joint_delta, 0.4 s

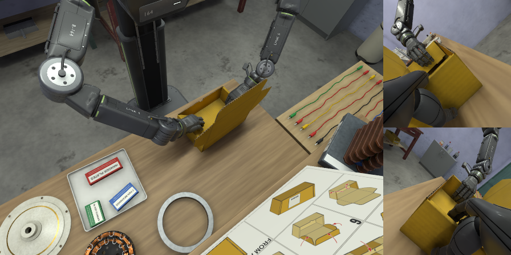R joints 75 44 -110 88 -41 38 91, 460 -104 38, -1 21 -98, -9 97 21, 48, tips 13 10 105, 18 71 105, 3 71 105, -11 69 102, -22 68 94. L joints 88 38 -135 92 -9 23 71, 451 111 15, 2 -16 -99, -1 99 -17, 5, tips 14 -30 103, 17 -48 104, 4 -48 104, -11 -48 102, -23 -53 91. Torso joints 752. Base. Camera 762 -368 778, -36 32 -88, 57 82 6

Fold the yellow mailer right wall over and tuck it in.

R489496502480503508488486t500507499i500494500m500493500r500497500l499496498 L487492501486501501499495t501488495i500505498m500502499r500502499l501501500 T499 B500500500
